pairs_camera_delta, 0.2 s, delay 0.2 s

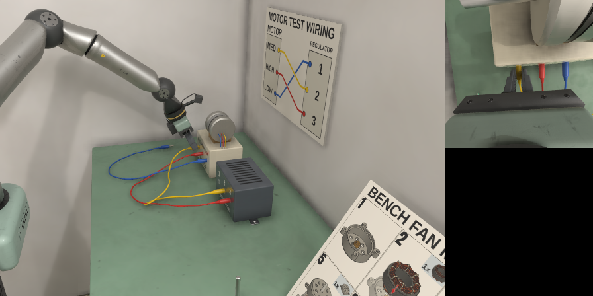R -99 -10 1277, 38 77 51, 29 42 -86, 11. Camera 606, 2 -90 -43

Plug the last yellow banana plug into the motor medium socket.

position x=-2 y=+0 z=-1 rotation rx=+0.2 ry=-0.2 rz=+0.2 grip=+19
